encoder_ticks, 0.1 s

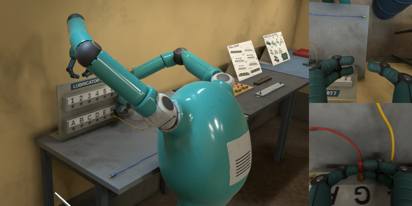R joints 111 43 -110 82 100 -55 -33, 581 -116 55, 22 0 -98, -3 100 0, 6, tips 0 -11 128, 12 12 129, -12 12 130. L joints 144 69 -112 80 132 -106 -56, 439 268 386, -13 1 -99, 1 100 1, 24, tips 0 22 129, 12 -20 130, -12 -20 130. Torso joints 471. Base. Camera -756 1201 861, 60 -72 -36, -75 -65 5
3313,2534,797,2976,3191,1418,1669,6,0,-11,128,12,12,129,-12,12,130,3691,2834,778,2957,3551,846,1411,24,0,22,129,12,-20,130,-12,-20,130,471,0,0,2048

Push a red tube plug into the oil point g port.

3312,2532,797,2967,3192,1418,1665,0,0,5,116,12,1,122,-12,-3,122,3689,2832,777,2955,3551,846,1409,24,0,22,129,12,-20,130,-12,-19,130,471,0,0,2048
